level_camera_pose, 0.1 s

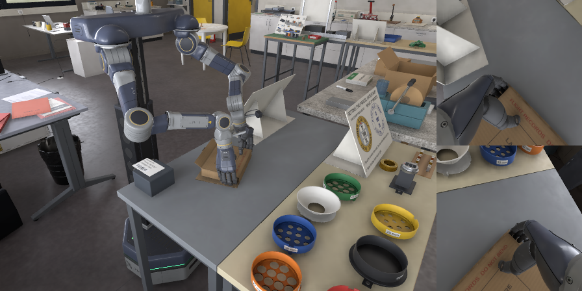R 68 690 964, 21 87 44, -3 45 -89, 60, tips 14 11 125, 20 87 125, 4 86 125, -12 86 122, -28 88 110. L 126 691 1130, -11 88 -47, -52 -45 -72, 60, tips 15 -11 125, 20 -87 125, 4 -86 125, -13 -86 122, -27 -86 110. Base. Camera 730, 0 50 86, 100 -1 0
R517673491521587544497545411060t500500500i500500500m500500500r500500500l500500500 L532673533489588453448455428060t500500500i500500500m500500500r500500500l500500500 B500500500

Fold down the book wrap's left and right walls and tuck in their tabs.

R517673491520588544498545411045t500503500i501497501 L531673532490588453448455428045t499492499i501508500l499497499
